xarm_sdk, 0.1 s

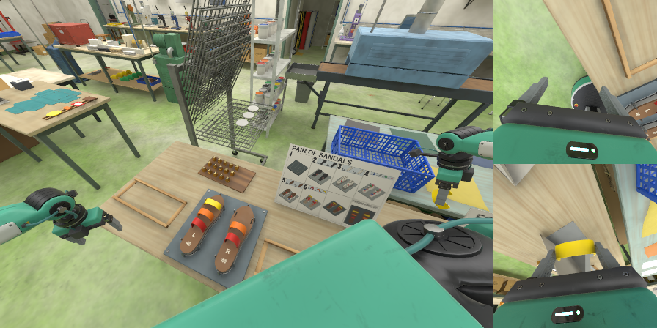R 162 -796 1037, -38 -15 -91, 36 -93 0, 79. L 539 357 931, 0 0 -100, 3 -100 0, 105. Base. Head -23 46. Camera 128 -33 1526, 64 -27 -72, -39 -92 0
right.set_servo_cartesian([161.7, -795.6, 1036.9, 179.7, 24.0, 21.2])
right.set_gripper_position(608)
left.set_servo_cartesian([538.9, 357.1, 931.1, 180.0, 0.1, 1.6])
left.set_gripper_position(811)
base.move(0.0, 0.0, 0.0)
head.move(-22.8, 45.8)

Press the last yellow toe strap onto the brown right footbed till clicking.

right.set_servo_cartesian([151.9, -736.7, 1045.3, 180.2, 19.8, 29.9])
right.set_gripper_position(534)
left.set_servo_cartesian([538.6, 357.3, 931.4, 179.9, 0.0, 1.6])
base.move(0.0, -0.1, 0.0)
